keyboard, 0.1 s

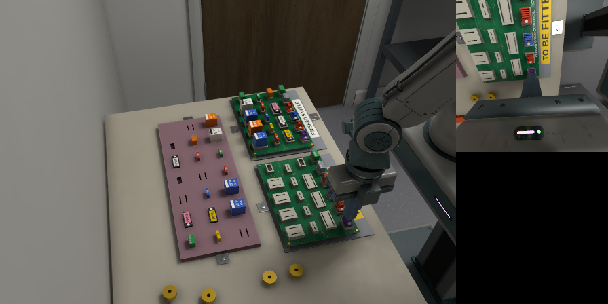R 234 687 514, 1 100 -1, 98 -1 22, 0. Base. Camera 730, 0 71 70, 100 0 0

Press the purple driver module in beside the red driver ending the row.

> f1
